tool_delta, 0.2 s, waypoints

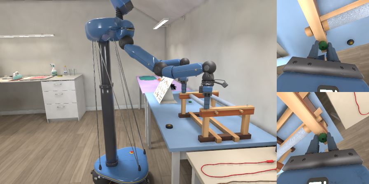R 389 326 984, 0 100 0, -39 1 -92, 29. L 356 325 1383, 0 100 0, -43 0 -90, 29. Base. Camera 1371, -1 23 97, 100 3 0

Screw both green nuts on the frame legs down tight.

R500500500500500504515 L500500500501499504515 B500500500
